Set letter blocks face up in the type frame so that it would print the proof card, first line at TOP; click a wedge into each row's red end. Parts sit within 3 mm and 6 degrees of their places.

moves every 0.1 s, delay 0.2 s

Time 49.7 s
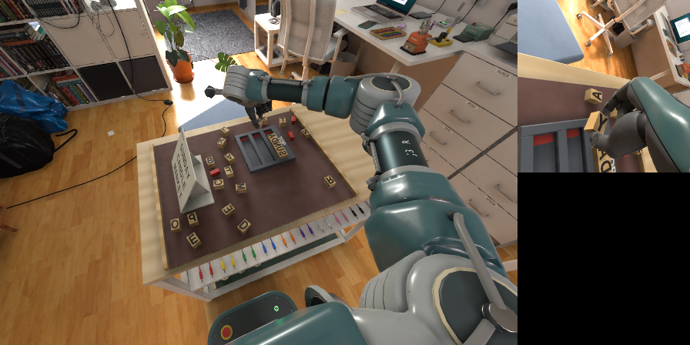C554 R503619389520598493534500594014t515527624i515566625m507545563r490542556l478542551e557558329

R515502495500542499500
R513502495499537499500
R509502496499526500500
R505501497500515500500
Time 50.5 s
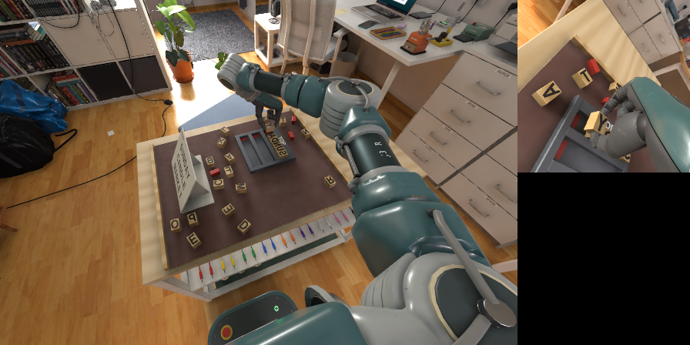C555 R512621386508598480594500535014t515527624i515566625m507545563r490542556l478542551e544562330

R500505500
R500510500
R499513499
R499512498e496503500
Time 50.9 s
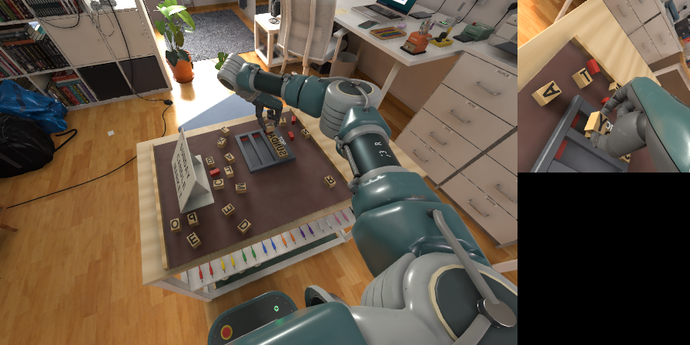C554 R512621386508598480593500536014t515527624i515566625m507545563r490543556l478542551e544562330

R500509496
R501505496
R501503496
hold
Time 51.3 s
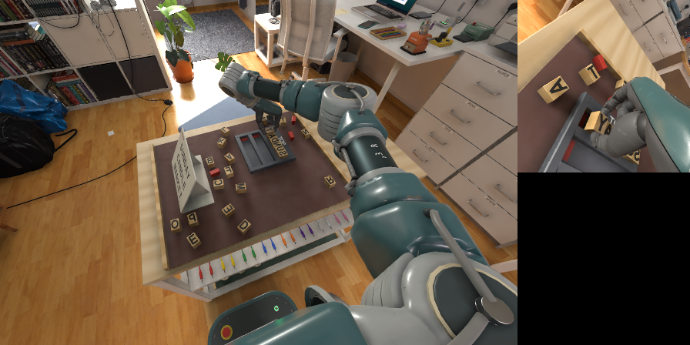C555 R512627386508598480593499536013t515527624i515567625m507545563r490543556l478542551e543564330

R500500498
Rt501510497i502490498
R500500499t500503499i501497499
R499501500t500499500i500501500
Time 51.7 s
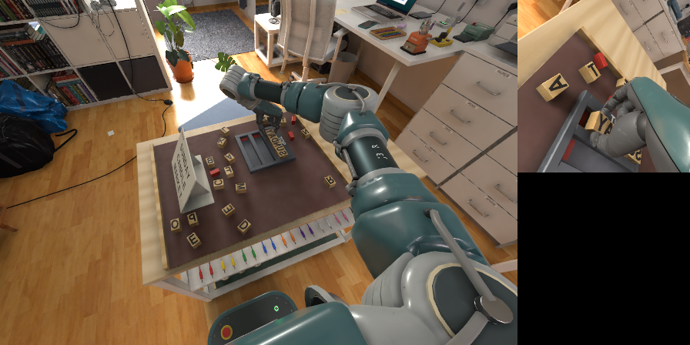C555 R512627385508598480593500536013t515527624i515567625m507545563r490543556l478542551e544565330

R499500500t500499500
R499497499t500498500i499502500
R500488499t501497500i500502500
R498479497501499500500t500499500i500500499
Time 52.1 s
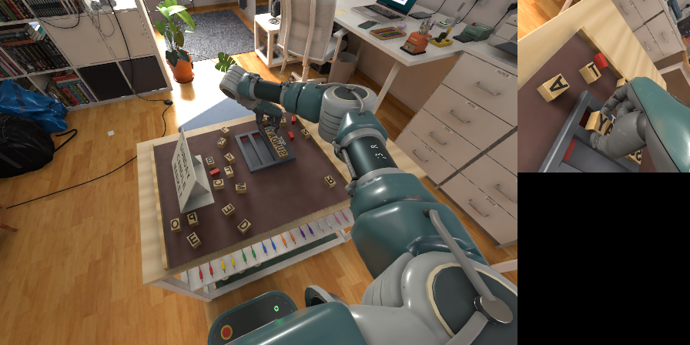C554 R512627386508598480593500536016t514526624i515569625m507545563r490543556l478542551e543565330

R492481490502494500500i500499500m500499503r500499502l500499501e508487500
R485488479504486501500m500500506r500497503l501497503e515487500
R476493466506477503500m500499507r500498506l500499504e524487498
R470493456507470506500m500500503r500499504l500499503
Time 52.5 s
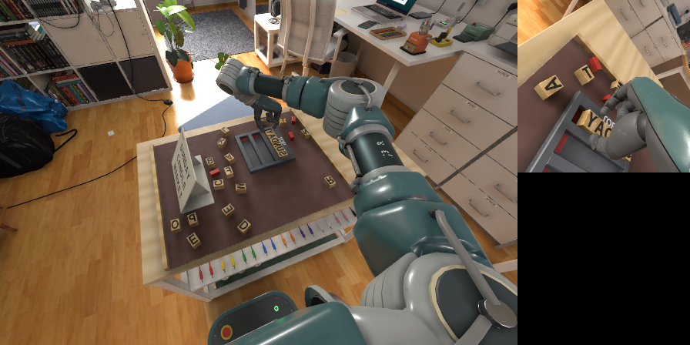C555 R509621382509598483590499544017t515524624i515569625m507544566r490541558l478540552e547560330

R465493449508465508500m500500502r500500503l500501504
R461495444507461509500m500500502r500500502l501499504
R459499442506459510500m499501503r500500502l501499504e520500495
R459501442505458511500m499500502r500500502e517503495
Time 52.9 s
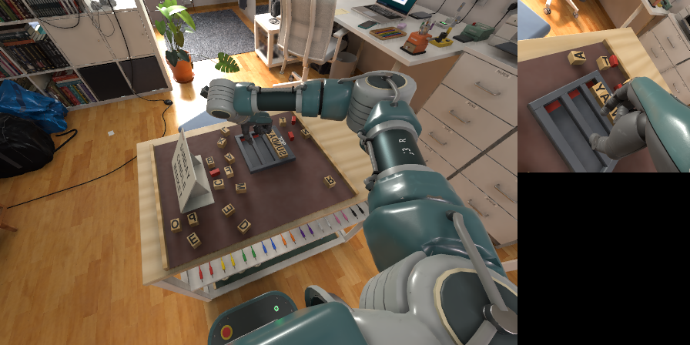C554 R495619364504600498559499581017t515524624i515569625m507543570r490540562l478540557e558558329

R460504443503458512500m500500502r500500502e517510494
R460507444501458512500m500500502r500500502
R466506453500465511500m500500502
R476505468499476508500
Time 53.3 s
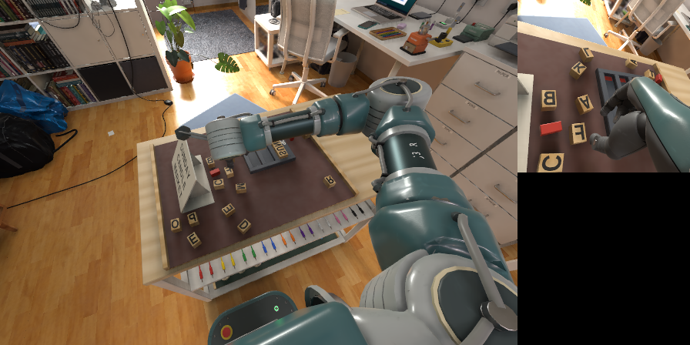C554 R478620341488599501504500600017t515524624i515569625m506543573r490540565l479539559e564561327

R487503483499487505500
hold
R499500498
R500499499500500500500
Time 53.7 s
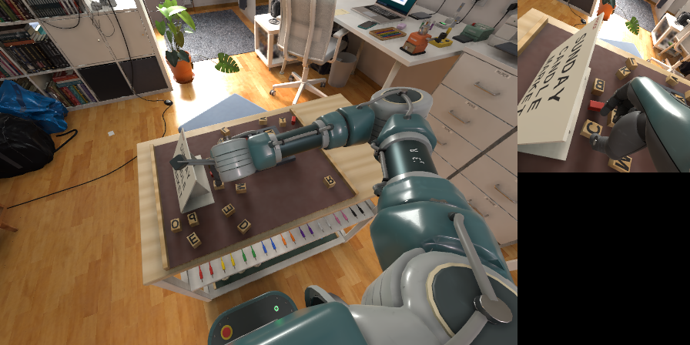C554 R471622332480598496481500598017t515524624i515569625m506543574r490540566l479539559e566564326

R499500499
R499505500
R499514500
R500518500e499507499
R500517499i500501500
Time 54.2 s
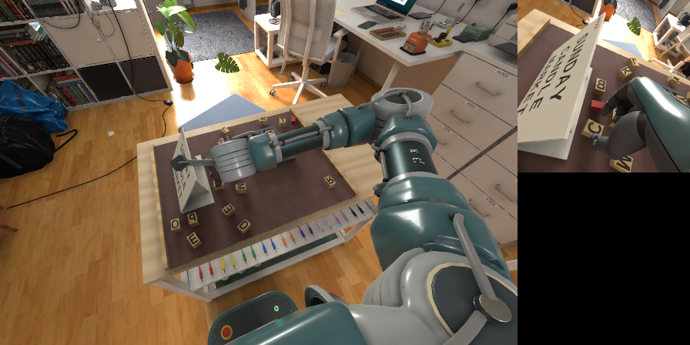C554 R471622332480598496481500598017t515524624i515569625m506543574r490540566l479539559e566564326

R499511499t500505500i500496500
R499506498
R499502499t500505500
Rt500504500i500496500
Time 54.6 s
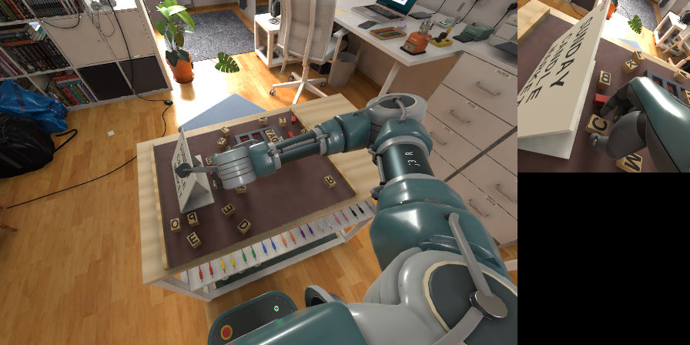C554 R471629333480598496481500598014t515526624i515568625m506543574r490540566l479539559e565567325

R500498499t500504500i500496500
R500493499i500496500
R500487499t501503499i501497499
R499480499t501508497i501492497m500500498r500501498l500501498
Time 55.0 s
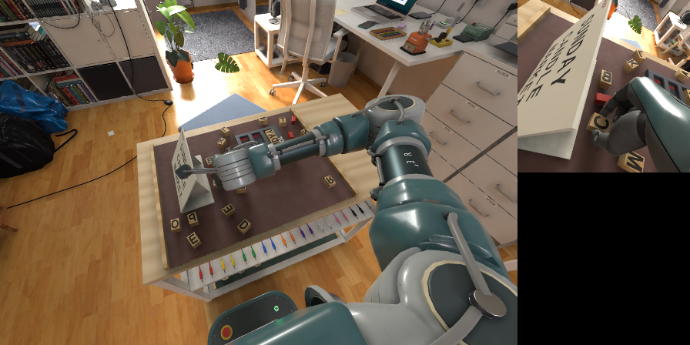C554 R471629333480598496481500598009t515530625i515565625m506543574r490540566l479539559e565567325

R504480502500499500500t501513496i502487496m500500497r500500497l501500497
R512484507500498500500t501513496m500500497l501500497
R526489515500497499500t501513496m500500497r500500497l501500497e534485488
R539489524500495500500i502488496m500500497r500500497e548484478
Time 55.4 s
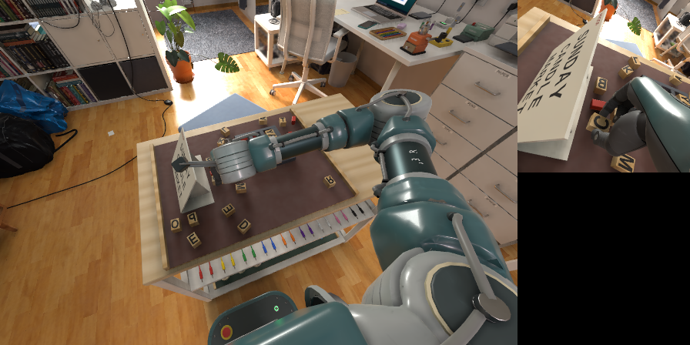C554 R472622333480598495480500598007t515531624i515563625m506544572r490540563l479539557e569563325

R549491530500494500500m500500497l500500498e554485470
R553495532500494500500m500500497r500500497l500500498e554489465
R552500532500494500500e546492465
R551505532500494500500m500500497r500501497l500501498e538494467
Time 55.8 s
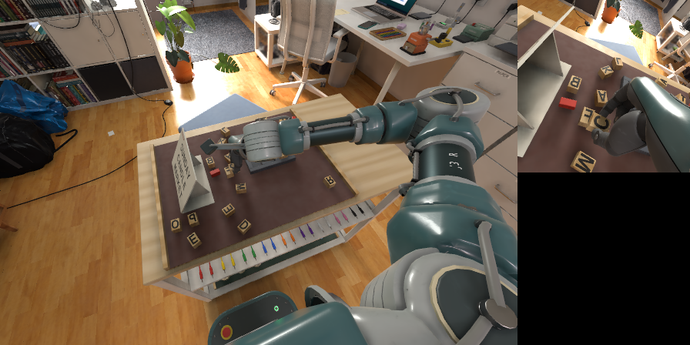C554 R489618343481598494473501596007t515531624i515563625m506544568r490540560l479539555e589557314

R543506527501495500500
R530505518501497500500m500500497l500501498
R515503509500498500500
Rm500501498r499501499l500501499
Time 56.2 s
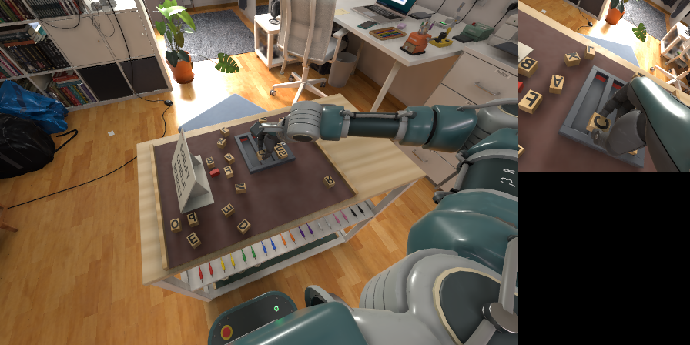C554 R508620355481598492466501594007t515531624i515563625m506544565r490541557l479540552e600556303

hold
hold
R500506497501501500500r500502499
R500512497
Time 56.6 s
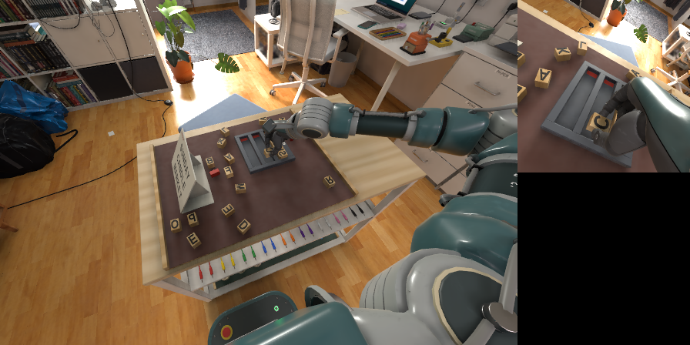C554 R510621357481598492465501594007t515531624i515563625m507545563r490541556l478541551e601556302

R500515497
R499512499
R500509498
R500505498
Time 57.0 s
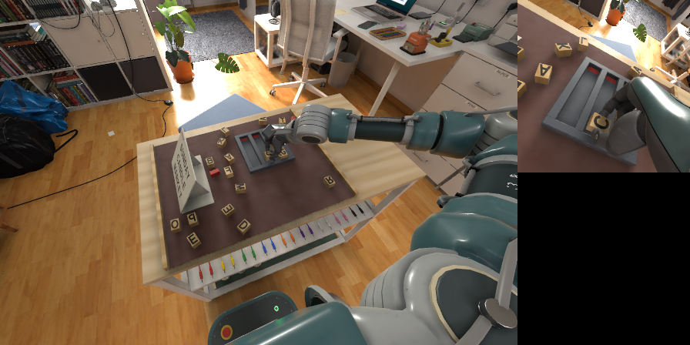C554 R511626356481598493465500594007t515531624i515563625m507545563r490543556l478541551e600557303

R500503497
Rt501510497i501491497
R500501498t500503499i500497499
Rt500499500i501500500
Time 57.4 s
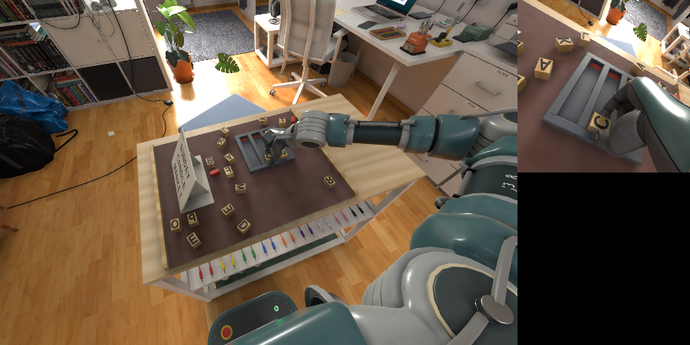C554 R511628356481598493466500594007t515532624i515564625m507545563r490543556l478541551e600558302

Rt500498500i500501500
R500498499t500497500i500501500
R500489499
R498480499t500496501i500501500
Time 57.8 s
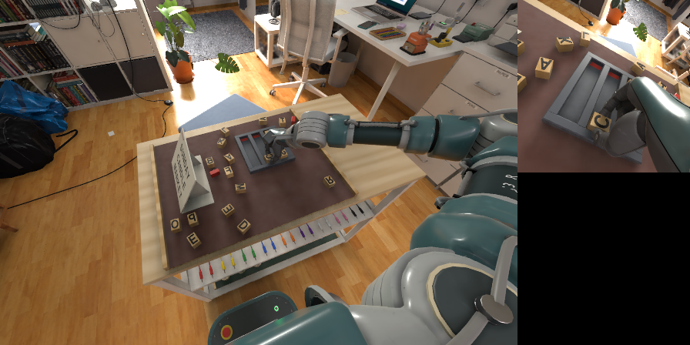C554 R511628356481598493466500594009t515531623i515566625m507545563r490543556l478541551e601558302

R489481499501498498500t500492501i500506500m500499504r500498504l500500502
R477487500502494496500i500506500m500498507r500499504l500499503
R459492501503489493500t500494500i500505500m500498508r500498507l501498506e470496530
R445493501504485492500m500500506e457494538
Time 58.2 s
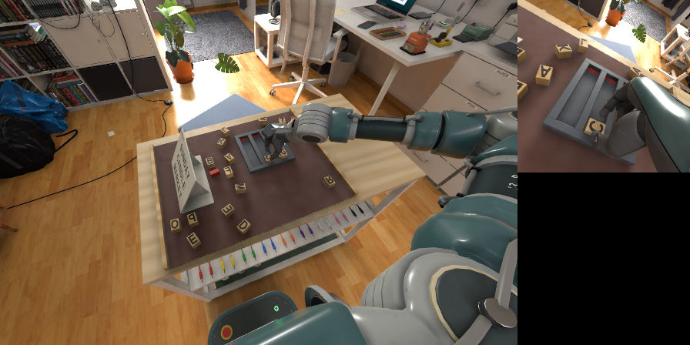C554 R509622356482598493465500594014t515526624i515568625m507544563r490543556l478541551e600556303

R437498500505482491500m500501505r500500504l500500503
R440503500506483491500r500500502l500500502
R455504500505487493500r500500502l500500502
R471503499504492496500
